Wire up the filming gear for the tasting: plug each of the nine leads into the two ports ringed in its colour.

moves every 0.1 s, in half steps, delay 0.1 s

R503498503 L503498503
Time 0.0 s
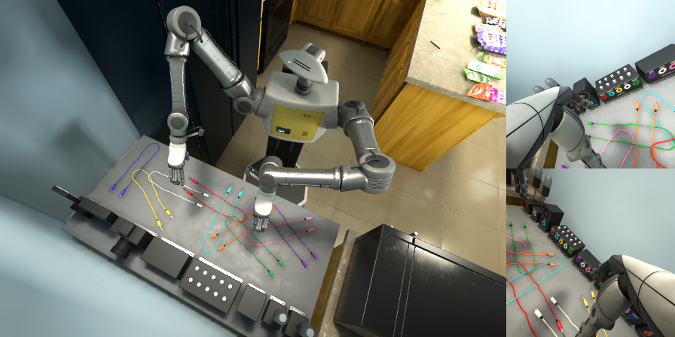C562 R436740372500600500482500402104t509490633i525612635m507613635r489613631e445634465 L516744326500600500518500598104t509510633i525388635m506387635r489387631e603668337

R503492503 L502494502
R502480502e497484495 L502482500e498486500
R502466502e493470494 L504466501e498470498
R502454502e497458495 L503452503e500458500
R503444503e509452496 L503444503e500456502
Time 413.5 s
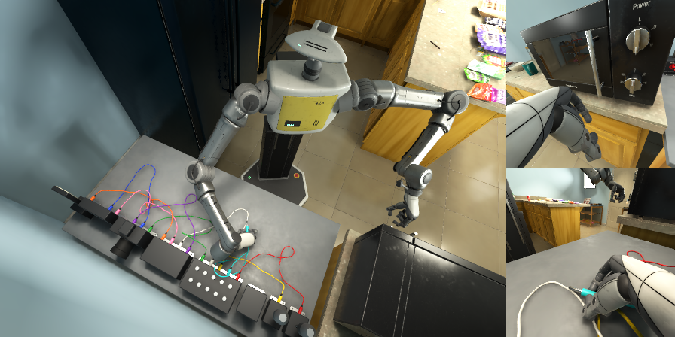C562 R505808325498586551600500504000t518543622i519565622m507547574r489544566e451746374 L670769330464593488468500595011t517468623i518430624m507453581r489457571e717691435

R500458502496502499500t505536475m500500497r500501497
R500452500496512501500t505536475m500500497r500501497
R501454496500526502500t505536475m500501497
R502456490502540502500t505536475r500501499
R501460486500552502500t505536475r500501499
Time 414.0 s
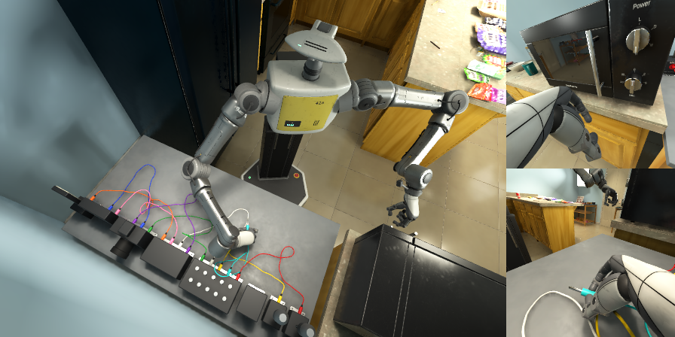C562 R505797324504587549599502490000t519543622i519565622m507547569r489545561e444743379 L670769330464593488468500595011t517468623i518430624m507453581r489457571e718691435

R504464482500562502500t505536475m500501499
R507466479502568502500t505536475
R510470475502568502500t505536475
R510474474502568502500t505536475
R510480474504568501500t505536475
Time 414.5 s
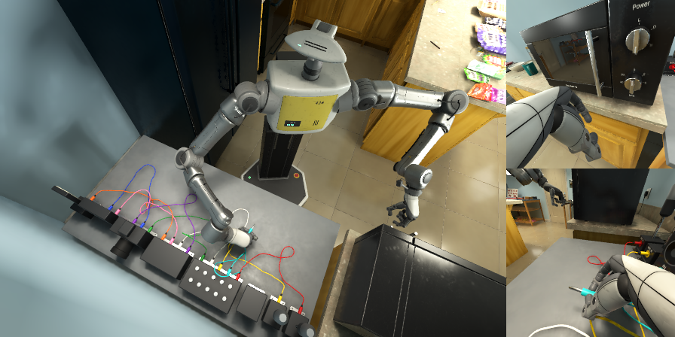C562 R508788317528587541576505436000t519543622i519565622m507549568r489546560e436745392 L670768330464593487468500595011t517468623i518430624m507453581r489457571e718691435

R512484474504568501500t505536475
R512490474502568502500t505536475e522542538
R514492474502568502500t505536475e539554535
R514492472504570501500t505536475e555560529
R514496472504570501500t505536475e569564520
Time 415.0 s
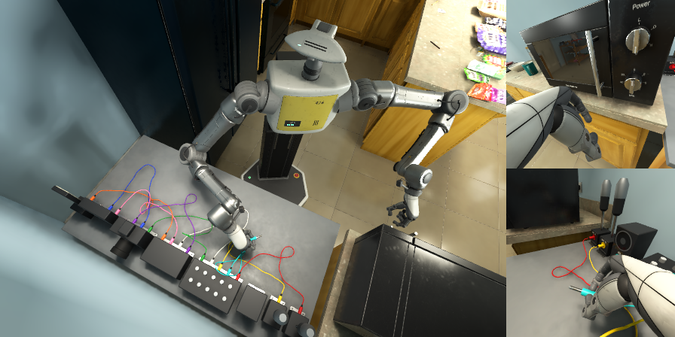C562 R512784308547586519522509403000t519543622i519565622m507549568r489546560e443756401 L670768330464593488468500595011t517468623i518430624m507453581r489457571e717691435

R516500475504568501500t505536475
R516500473504568501500t505536475
R516500473504568501500t505536475
R518502473504570501500t505536475
R518504473502568498500t505536475
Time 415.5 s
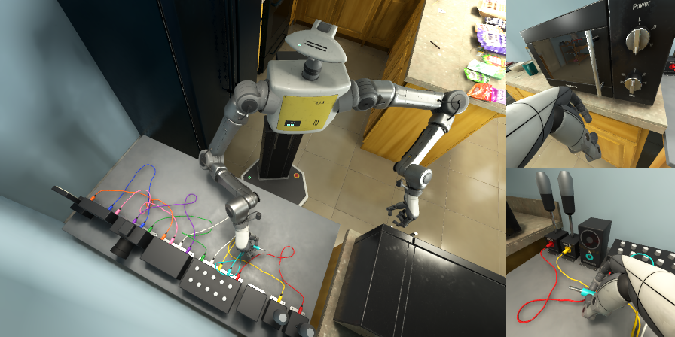C562 R516784300551585493465513407000t519544622i519565622m507549568r489546560e462768403 L670769330464593488468500595011t517468623i518430624m507453581r489457571e717691435

R518504473502568498500t505536475
R518506473504568499500t505536475e603516468
R521508472504568499500t505536475e572498451
R521510472502568498500t505536475e545484438
R519512469502568498500t505536475e540476431
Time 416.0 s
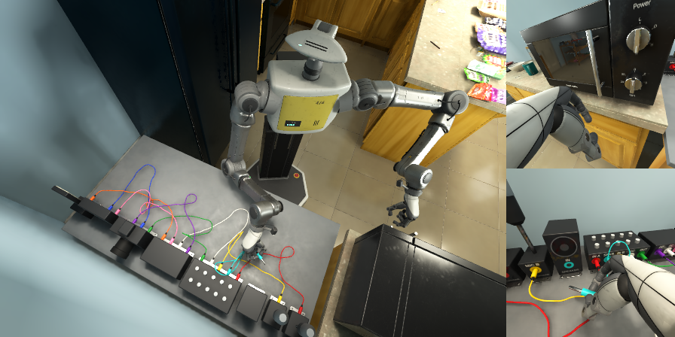C562 R521785290538585463414518453000t519544622i519565622m507549568r489546560e489773392 L670769330464593488468500595011t517468623i518430624m507453581r489457571e717691435

R517516469503568497500t505536475e563476436
R517518469501568496500t505536475e588478446
R517520469499568496500t505536475e596474448
R516522467499566496500t505536475e590466446
R507524469501556496500t505536475
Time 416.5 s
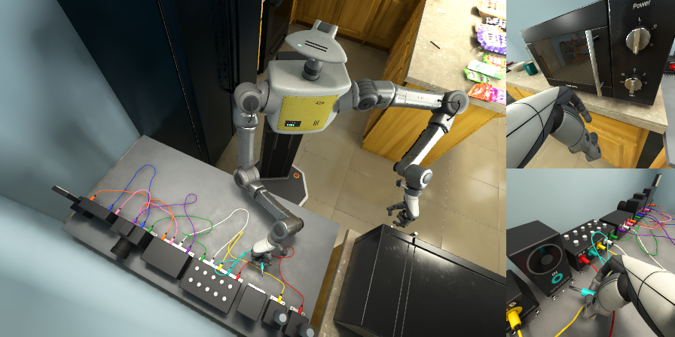C562 R524790280512584447404522514000t519544622i519565622m507549568r489546560e510766377 L670769330464593487468500595011t517468623i518430624m507453581r489457571e717691435

R500522471501546496500t505536475
R492524470498530498500t505536475
R488524471498512500500t505536475
R487514483t505536475
R493502494500500500500t505536475
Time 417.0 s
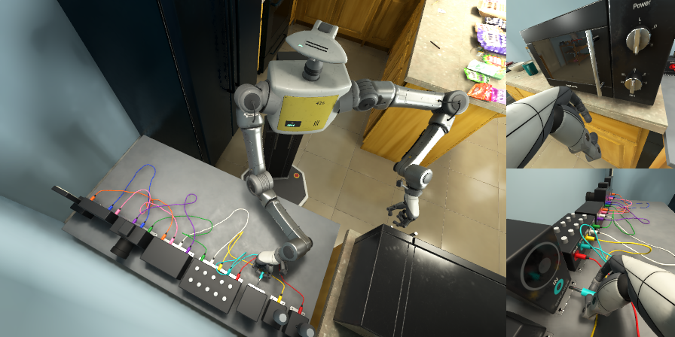C562 R523797271497584445412524542000t519544622i519565622m507549568r489546560e518759368 L670769330464593488468500595011t517468623i518430624m507453581r489457571e717691435

R498498502t505536475
Rt505536475
R498498500500500498500t505536475
R498496491505496497500t505536475
R498494483509492496500t505536475
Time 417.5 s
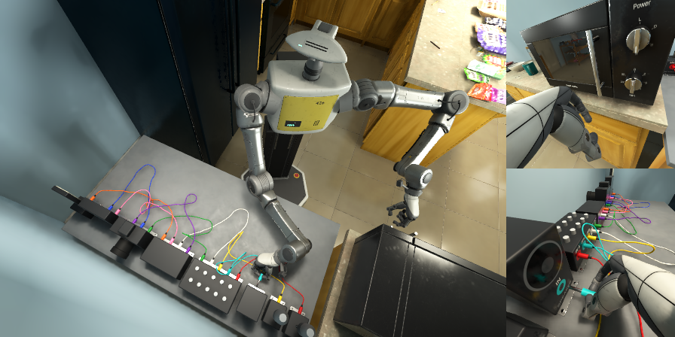C562 R523798270498584446413524542000t519544622i519565622m507549568r489546560e518758367 L670769330464593487468500595011t517468623i518430624m507453581r489457571e718691435

R495496485t505536475
R493498492t505536475
R495496497t505536475
R497496497t505536475
R495498493t505536475
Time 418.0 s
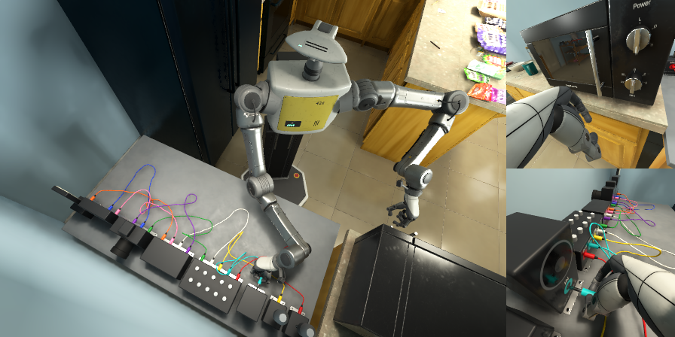C562 R522797267500586449412524540000t519544622i519565622m507549568r489546560e518756364 L670769330464593488468500595011t517468623i518430624m507453581r489457571e718691435

R494498490t505536475
R495498495t505535476
Rt505535476
Rt505535476
Rt505535476
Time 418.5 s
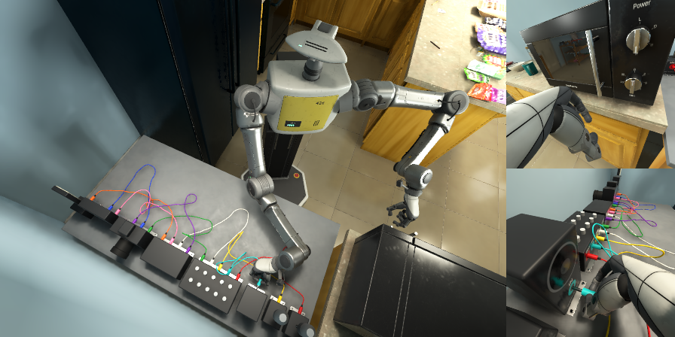C562 R521797265500586449412524540000t519544622i519566622m507549568r489546560e518755363 L670769330464593488468500595011t517468623i518430624m507453581r489457571e717691435

R498498502t505535476
R493498494t505535476
R491498486t505535476
R490498481t505535476
R488498481t505535476
R488498481t505535476
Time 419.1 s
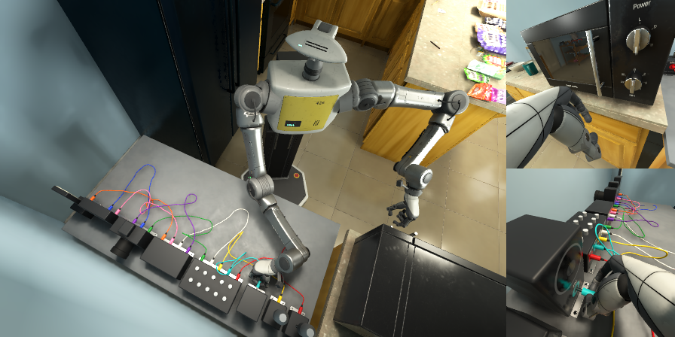C562 R520797263500586449412524540000t519544622i519566622m507549568r489546560e518753361 L670769330464593487468500595011t517468623i518430624m507453581r489457571e717691435

R486498479t505535476
R488498481t505535476
R489498485t505535476
R490498488t505535476
Rt505535476
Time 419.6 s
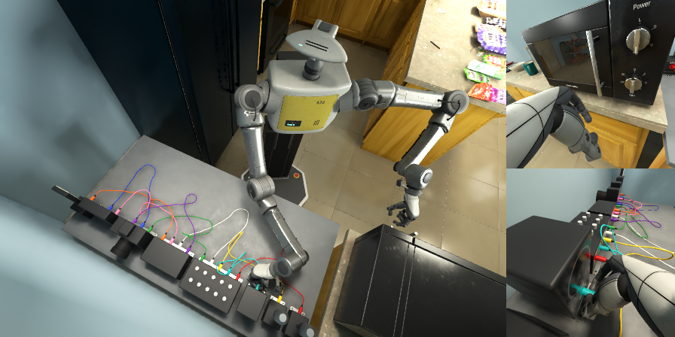C562 R519797260500586449412524540000t519544621i518566622m507549568r489546560e518750358 L670768330464593487468500595011t517468623i518430624m507453581r489457571e718691435

Rt505535476
Rt505535476
R492498490t505535476
R495498495t505535476
R498498502t505535476
R499498506t505535476
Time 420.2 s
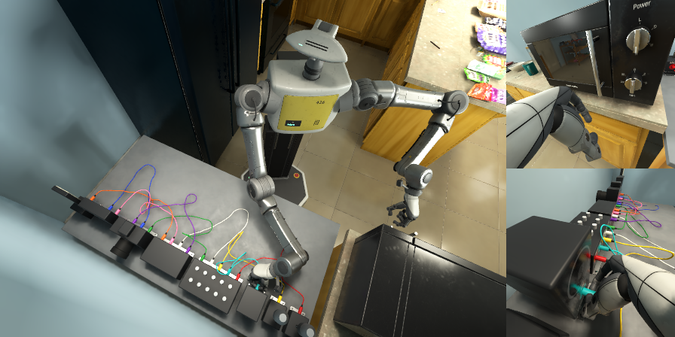C562 R519797260500586449412524540000t519544621i518566622m507549568r489546560e518751358 L670769330464593488468500595011t517468623i518430624m507453581r489457571e717691435

R498498508t505535476
R499498506t505535476
Rt505535476
Rt505535476
Rt505535475
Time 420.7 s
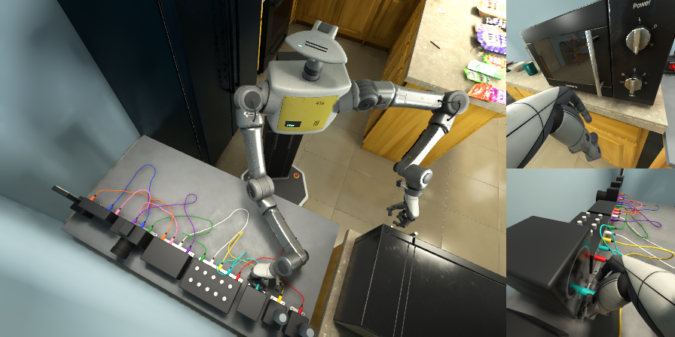C562 R519797260500586449412524540000t519545622i518566622m507549568r489546560e518751359 L670769330464593488468500595011t517468623i518430624m507453581r489457571e717691435

Rt505535475
Rt505535475
Rt502521488i505475487
R499498506498500500500t500502499i500497499
Rt500499500i500501500
hold
Ri500501500
Rt500500499
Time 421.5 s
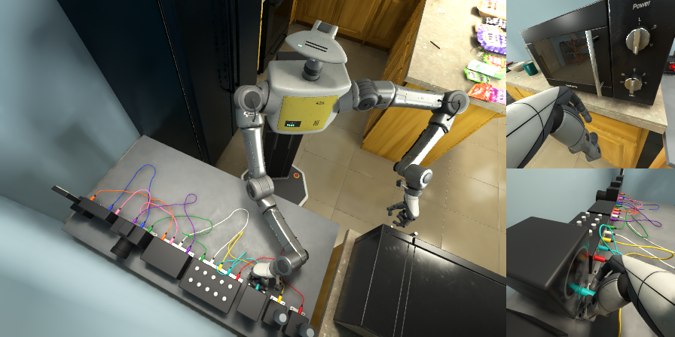C562 R519797260500586448412524540000t518542622i518568623m507549568r489546560e517752360 L670769330464593488468500595011t517468623i518430624m507453581r489457571e718691435

Rt499496499i499504499
Rt498491500i499505500m500499505r500498505
R502486509t498489500i499505500m500499506
R508458520t499493501i500502501m500500506r500499507
R518442541502500498500i500499501m499500507r500499506e499512514
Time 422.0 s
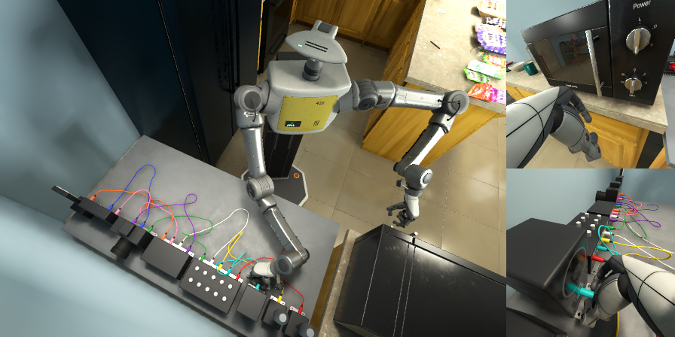C562 R520793262501586448412525540013t517532622i517574623m507548573r489544565e517753361 L670769330464593488468500595011t517468623i518430624m507453581r489457571e718691435

R526442565i500497501m499500506r500499506e502524529
R532452577i500497500m500499505e510530537
R533468575i500497500m500500502e510528537
R524482557m500500501e516518530
R510492527m500500501
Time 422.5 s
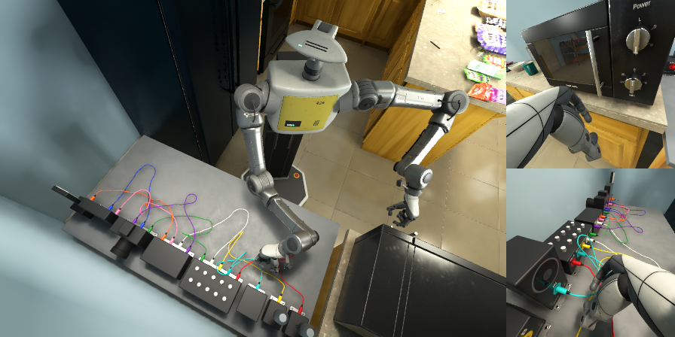C562 R528782280501586449412525540011t517532622i518571624m507547579r489543571e519761371 L670768330464593487468500595011t517468623i518430624m507453581r489457571e718691435

hold
hold
hold
hold
hold
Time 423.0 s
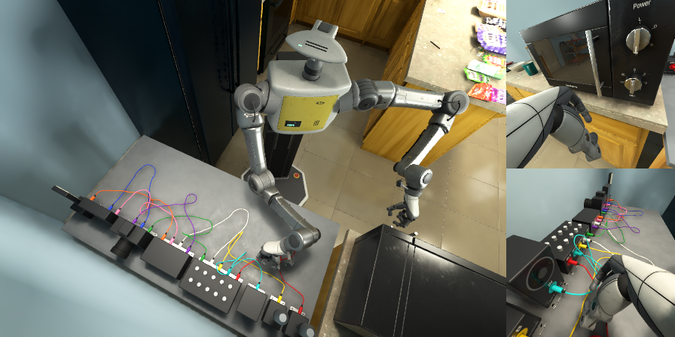C562 R529782280501586449412525540011t517532622i518570624m507547580r489543571e520761371 L670769330464593488468500595011t517468623i518430624m507453581r489457571e717691435

hold
hold
hold
hold
hold
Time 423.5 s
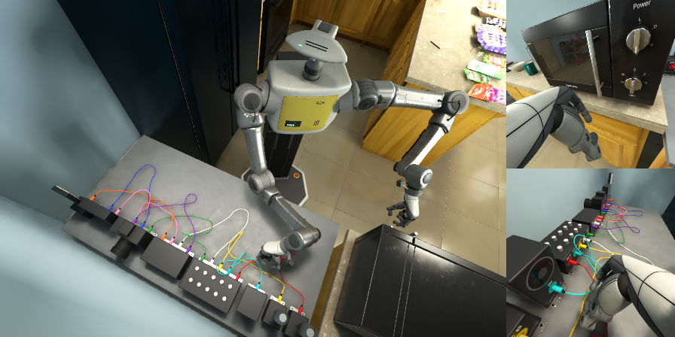C562 R529782280501586449412525540011t517532622i518570624m507547580r489543571e520761371 L670769330464593488468500595011t517468623i518430624m507453581r489457571e717691435

hold
hold
hold
hold
hold
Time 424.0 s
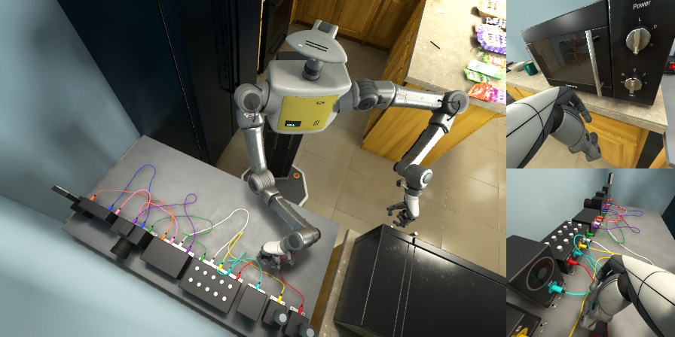C562 R529782280501586449412525540011t517532622i518570624m507547580r489543571e520761371 L670769330464593488468500595011t517468623i518430624m507453581r489457571e717691435

done
